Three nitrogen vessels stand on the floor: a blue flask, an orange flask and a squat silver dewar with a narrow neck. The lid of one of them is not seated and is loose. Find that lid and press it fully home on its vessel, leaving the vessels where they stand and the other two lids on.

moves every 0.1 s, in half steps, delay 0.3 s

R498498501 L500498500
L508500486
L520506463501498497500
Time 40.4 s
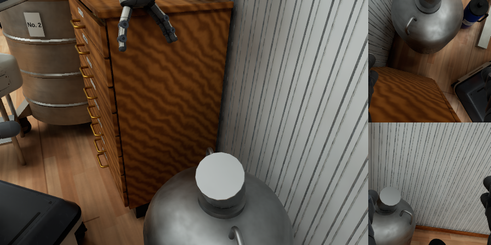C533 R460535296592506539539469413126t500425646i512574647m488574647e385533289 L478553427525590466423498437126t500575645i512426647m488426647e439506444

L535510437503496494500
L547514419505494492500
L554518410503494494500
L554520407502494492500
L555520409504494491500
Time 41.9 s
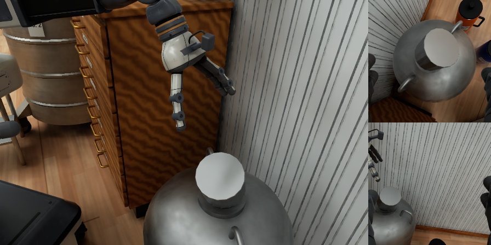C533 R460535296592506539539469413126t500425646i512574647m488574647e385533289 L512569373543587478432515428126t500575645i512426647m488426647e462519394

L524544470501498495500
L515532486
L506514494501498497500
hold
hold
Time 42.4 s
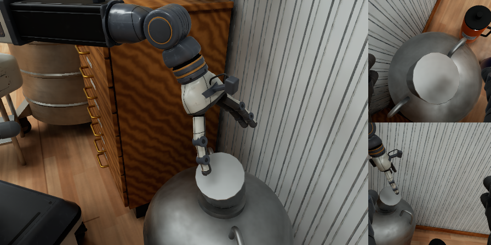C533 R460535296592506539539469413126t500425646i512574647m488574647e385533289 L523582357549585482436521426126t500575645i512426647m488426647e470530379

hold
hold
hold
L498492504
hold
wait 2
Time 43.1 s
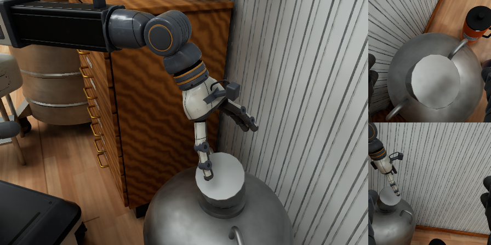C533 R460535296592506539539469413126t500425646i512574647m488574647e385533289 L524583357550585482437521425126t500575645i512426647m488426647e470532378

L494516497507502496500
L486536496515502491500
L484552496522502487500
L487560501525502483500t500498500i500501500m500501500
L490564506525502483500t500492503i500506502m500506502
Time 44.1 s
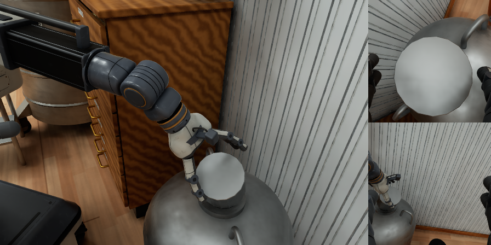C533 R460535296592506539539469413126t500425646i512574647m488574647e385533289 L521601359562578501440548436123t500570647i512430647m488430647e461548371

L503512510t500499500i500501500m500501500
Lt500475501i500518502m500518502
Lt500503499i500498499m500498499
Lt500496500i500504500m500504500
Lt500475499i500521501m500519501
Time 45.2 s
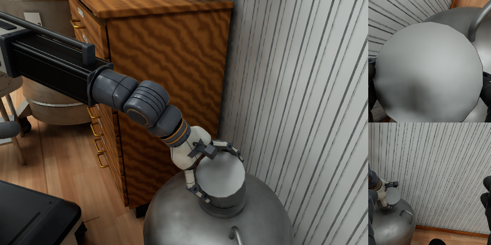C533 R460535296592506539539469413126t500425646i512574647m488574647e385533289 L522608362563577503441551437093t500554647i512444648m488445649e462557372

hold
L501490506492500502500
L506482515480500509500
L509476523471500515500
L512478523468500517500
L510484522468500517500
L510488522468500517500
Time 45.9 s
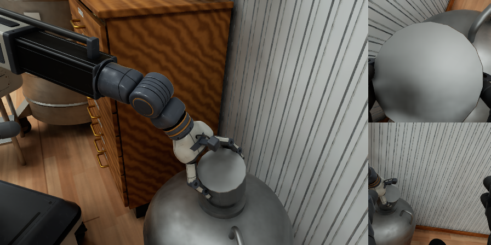C533 R460535296592506539539469413126t500425646i512574647m488574647e385533289 L523607363561579498440545434093t500554647i512443648m488444648e463555375

L510494522468502517500
L509500520468502517500
L508510514475500513500
L502520508486500508500
L499524503
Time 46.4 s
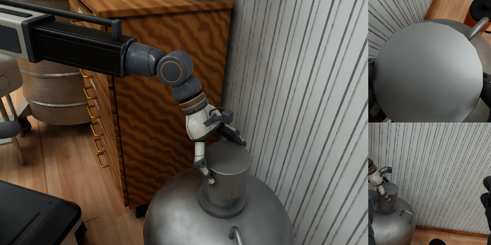C533 R460535296592506539539469413126t500425646i512574647m488574647e385533289 L526605369547584472434512425093t500554646i512443648m488444648e472550391

L497524499500500500500
L499526498
L500524500
L498520501
L499518503
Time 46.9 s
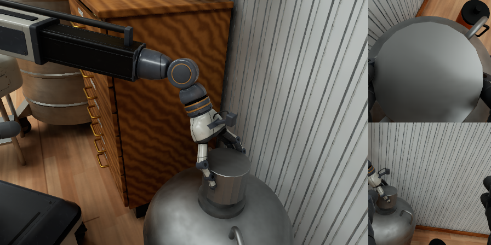C533 R460535296592506539539469413126t500425646i512574647m488574647e385533289 L526611370542583465434502425093t500554646i512443648m488444648e476555398

R500498500 L499524503
L499528503
L499532503
hold
hold
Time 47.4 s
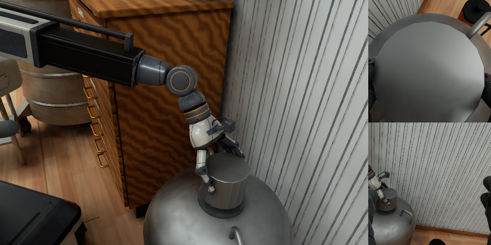C533 R460535296592506539539469413126t500425646i512574647m488574647e385533289 L526614370543583465434502425093t500555646i512444648m488445648e476559398

L501516502
L501504502
L499496503
L499492503
L499490503
hold
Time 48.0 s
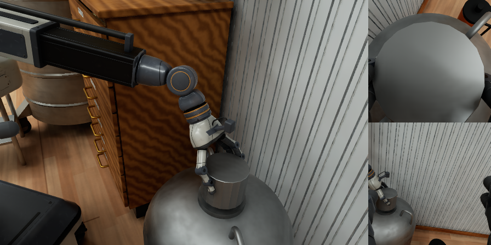C533 R460535295592506539539469413126t500425646i512574647m488574647e385533289 L526614370543583465434502425093t500555646i512444648m488445648e476559397

hold
L499494503t500472499i500522500m500521500
L499496503t500499500i500500501m500500501
Lt500501500i500499500m500499500
Lt500502500i500498500m500498500
Lt500503500i500497500m500497500
L500496500t500510500i500491500m500491500
L500488500t500519498i500486499m500485499
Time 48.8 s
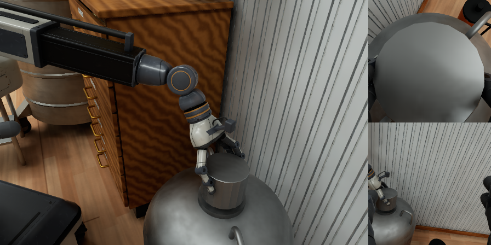C533 R460535295592506539539469413126t500425646i512574647m488574647e385533289 L526614370543583465434502425097t500557646i512442648m488443648e476558397

L498476501t500515499i500488499m500487499
L493448504m500492499
L488424507t500501501i500497500
L482412513i500499500m500499500
L480414517
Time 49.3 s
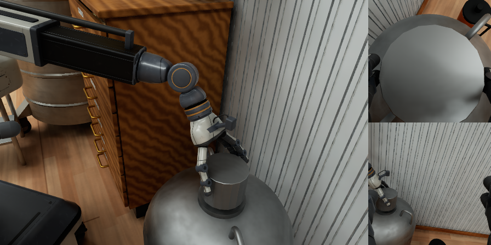C533 R460535296592506539539469413126t500425646i512574647m488574647e385533289 L527612370542583465434502425126t500574645i512429647m488430647e476556398

L478422518
L478432518
L481444516
L484456512
L490474506
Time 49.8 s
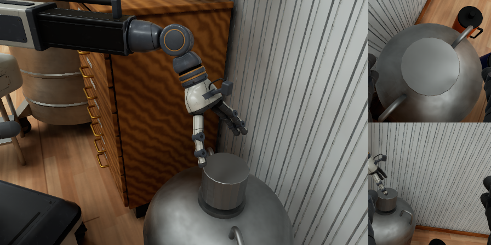C533 R460535295592506539539469413126t500425646i512574647m488574647e385533289 L522592373543583465434502425126t500575646i512426647m488426647e472540400

L495490503
hold
hold
hold
hold
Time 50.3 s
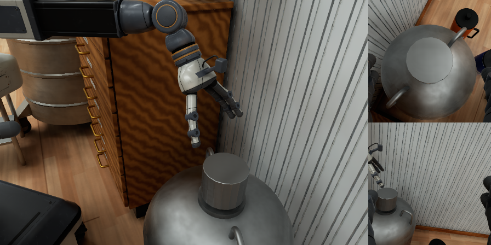C533 R460535295592506539539469413126t500425646i512574647m488574647e385533289 L519583376543583465434502425126t500575646i512426647m488426647e469532403

hold
hold
L499498498
hold
hold
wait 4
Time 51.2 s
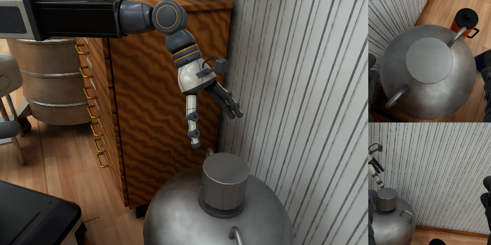C533 R460535296592506539539469413126t500425646i512574647m488574647e385533289 L519583375542583465434502425126t500575646i512426647m488426647e469532402

hold
hold
hold
hold
hold
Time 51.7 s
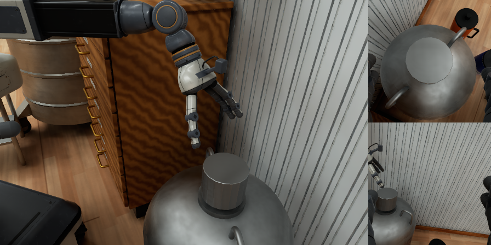C533 R460535296592506539539469413126t500425646i512574647m488574647e385533289 L519583375542583465434502425126t500575646i512426647m488426647e469532403

done
